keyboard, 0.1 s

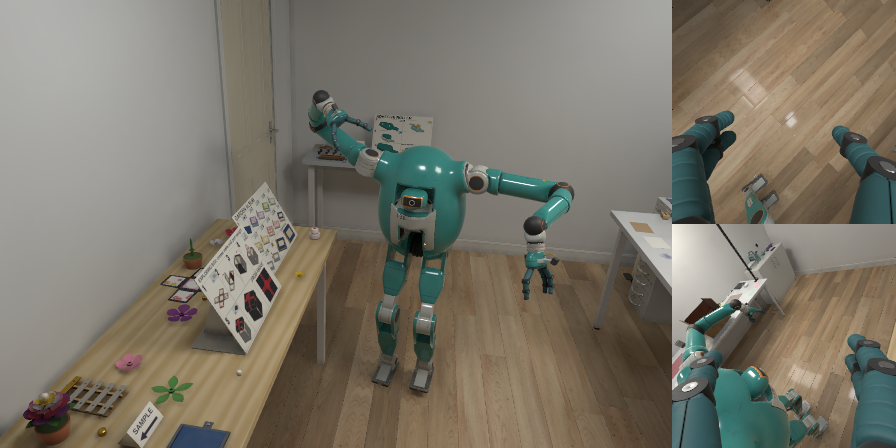R 73 515 1936, 54 50 -68, -84 40 -38, 126, tips 0 -75 146, 12 74 147, -12 74 147. L 721 947 1506, 8 93 -35, -84 -13 -53, 103, tips 0 60 146, 12 -59 147, -12 -59 147. Base. Camera 1068, 1 42 91, 100 -1 0

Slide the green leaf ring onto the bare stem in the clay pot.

B 1 1 -0.2
